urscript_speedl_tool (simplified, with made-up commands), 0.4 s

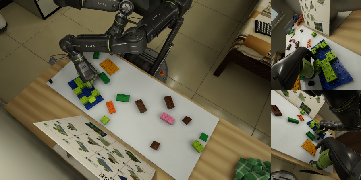R -79 784 642, 0 100 0, -65 0 -76, 28, tips 15 17 125, 15 77 125, 6 43 74, -10 40 66, -21 39 59. L -214 844 472, 1 100 -1, -64 1 77, 15, tips 15 -26 124, 16 -67 125, 7 -45 63, -10 -43 56, -22 -42 51. Base. Camera 877, 3 89 46, 100 -3 0

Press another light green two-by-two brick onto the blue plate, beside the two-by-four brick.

right: speedl(in_tool([0.000, 0.002, 0.001, 0.00, 0.00, 0.00]), a=5)
right: rq_move(181)
right: set_thumb([0.000, 0.000, 0.000])
right: set_index([0.000, 0.000, 0.000])
right: set_middle([0.000, 0.000, 0.000])
right: set_ring([0.000, 0.000, 0.000])
right: set_little([0.000, 0.000, 0.000])
left: speedl(in_tool([0.004, -0.001, -0.024, 0.00, -0.01, 0.00]), a=5)
left: rq_move(168)
left: set_thumb([-0.001, 0.071, 0.006])
left: set_index([-0.005, -0.073, 0.006])
left: set_middle([0.000, 0.003, 0.013])
left: set_ring([0.000, 0.005, 0.010])
left: set_little([-0.001, 0.002, 0.008])
set_base([0.000, 0.000, 0.000])
